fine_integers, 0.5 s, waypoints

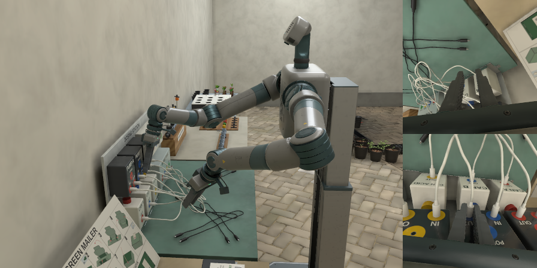R 723 134 211, 23 19 -95, 1 98 20, 13. L 490 403 197, 48 -34 -81, 58 82 0, 25. Base. Camera 289 1671 887, 11 -94 -31, -99 -11 -3
72269,13355,21117,460,28994,2885,1345,49037,40261,19747,7707,24174,-2493,2528,0,0,0

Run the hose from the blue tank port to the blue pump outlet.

72120,13267,21006,468,28913,2992,34,49603,40346,19412,7702,24219,-2521,2528,175,25,-4
